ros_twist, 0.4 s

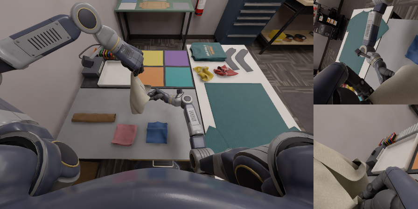R 454 62 983, -36 92 -12, 93 37 1, 0, tips 14 41 126, 26 48 125, 5 50 127, -10 43 56, -22 41 51. L 474 96 1178, 37 0 -93, 34 93 14, 0, tips 15 -37 125, 26 -48 125, 8 -49 126, -10 -43 56, -22 -42 51. Base. Head 0 60. Camera 100 1 1530, 50 0 -87, 0 -100 0

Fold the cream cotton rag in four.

right_twist: {linear: {x: 0.023, y: -0.037, z: 0.030}, angular: {x: -0.20, y: -0.09, z: -0.09}}
right_gripper: {position: 0.000}
right_thumb: {thumb_x: 0.000, thumb_y: 0.000, thumb_z: 0.000}
right_index: {index_x: 0.000, index_y: 0.000, index_z: 0.000}
right_middle: {middle_x: 0.000, middle_y: 0.000, middle_z: 0.000}
right_ring: {ring_x: 0.000, ring_y: 0.000, ring_z: 0.000}
right_little: {little_x: 0.000, little_y: 0.000, little_z: 0.000}
left_twist: {linear: {x: 0.018, y: 0.010, z: -0.001}, angular: {x: -0.17, y: 0.01, z: 0.44}}
left_gripper: {position: 0.000}
left_thumb: {thumb_x: 0.000, thumb_y: 0.000, thumb_z: 0.000}
left_index: {index_x: 0.000, index_y: 0.000, index_z: 0.000}
left_middle: {middle_x: 0.000, middle_y: 0.000, middle_z: 0.000}
left_ring: {ring_x: 0.000, ring_y: 0.000, ring_z: 0.000}
left_little: {little_x: 0.000, little_y: 0.000, little_z: 0.000}
cmd_vel: {linear: {x: 0.000, y: 0.000}, angular: {z: 0.000}}
head: {pan: 0.00, tilt: 0.00}
